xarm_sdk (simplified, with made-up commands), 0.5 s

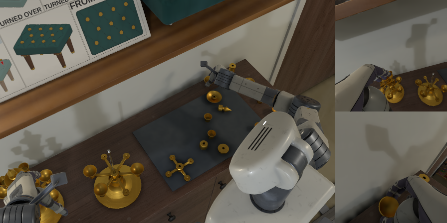R 624 -489 33, 38 14 -91, 34 -94 0, 40, tips 15 18 125, 24 73 125, 6 72 125, -10 40 66, -21 39 60. L 400 361 521, 0 -34 -94, -100 0 0, 96, tips 15 12 123, 21 -106 124, 4 -106 125, -13 -107 122, -28 -104 102. Base. Camera -28 391 1351, 41 -39 -83, -68 -73 1
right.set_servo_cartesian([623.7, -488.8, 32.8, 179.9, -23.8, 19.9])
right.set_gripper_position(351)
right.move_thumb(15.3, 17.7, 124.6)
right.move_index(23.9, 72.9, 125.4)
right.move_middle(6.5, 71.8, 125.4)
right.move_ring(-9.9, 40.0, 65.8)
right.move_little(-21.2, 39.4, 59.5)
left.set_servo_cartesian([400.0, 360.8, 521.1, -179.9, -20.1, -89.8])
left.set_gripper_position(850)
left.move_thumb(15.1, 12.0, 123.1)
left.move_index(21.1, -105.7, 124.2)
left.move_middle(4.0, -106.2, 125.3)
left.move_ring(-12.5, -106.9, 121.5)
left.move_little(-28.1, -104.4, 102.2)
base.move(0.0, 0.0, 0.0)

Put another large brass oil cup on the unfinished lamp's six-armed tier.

right.set_servo_cartesian([622.6, -483.1, 55.5, 180.0, -23.8, 20.1])
right.set_gripper_position(199)
right.move_thumb(15.8, 27.6, 123.0)
right.move_index(23.5, 67.1, 124.7)
right.move_middle(6.5, 67.5, 124.0)
right.move_ring(-9.8, 40.3, 60.8)
right.move_little(-20.5, 39.9, 54.9)
left.set_servo_cartesian([400.2, 361.1, 521.0, -179.9, -20.1, -89.8])
base.move(0.0, 0.1, 0.0)
